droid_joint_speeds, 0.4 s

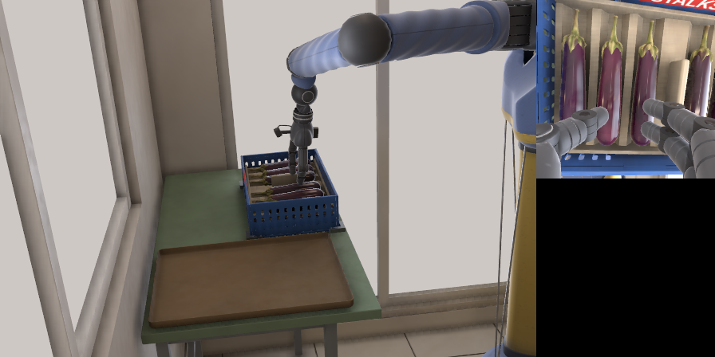R joints 98 28 102 121 67 -7 -82, 200 -816 996, -4 -13 -99, -91 -40 9, 40, tips 0 -32 177, 15 30 178, -15 30 178. Torso joints 819. Base. Camera 2005 -266 1765, -87 -31 -38, -31 95 -7

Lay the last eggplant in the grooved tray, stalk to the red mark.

[0.23, 0.25, -0.16, 0.44, 0.20, -0.65, -0.70, 0.64, 0.000, -0.016, 0.000, 0.000, 0.015, 0.000, 0.000, 0.015, 0.000, 0.000, 0.000, 0.000, 0.000]
